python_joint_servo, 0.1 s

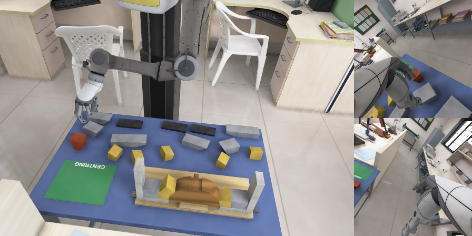R joints 44 106 -32 122 -93 61 -139, 488 -377 495, 0 0 -100, 100 0 0, 104, tips 9 -10 133, 25 112 135, 7 113 135, -11 113 131. L joints 27 16 -63 101 -4 -83 70, 540 -16 109, 0 0 -100, -100 6 0, 56, tips 13 -14 134, 25 -87 136, 7 -87 135, -11 -43 71. Torso joints 906. Base. Camera 1141 606 799, -70 -27 -66, -39 92 4
right.servo_j([0.765, 1.851, -0.567, 2.130, -1.630, 1.059, -2.434])
right.gripper.move(0.104)
right.move_thumb(0.009, -0.010, 0.133)
right.move_index(0.025, 0.112, 0.135)
right.move_middle(0.007, 0.113, 0.135)
right.move_ring(-0.011, 0.113, 0.131)
left.servo_j([0.473, 0.273, -1.105, 1.762, -0.063, -1.452, 1.214])
left.gripper.move(0.056)
left.move_thumb(0.013, -0.014, 0.134)
left.move_index(0.025, -0.087, 0.136)
left.move_middle(0.007, -0.087, 0.135)
left.move_ring(-0.011, -0.043, 0.071)
torso.move(0.906)
base.move(0.000, 0.000, 0.000)

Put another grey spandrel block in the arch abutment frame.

left.servo_j([0.452, 0.255, -1.138, 1.671, -0.098, -1.363, 1.241])
left.move_ring(-0.011, -0.044, 0.071)
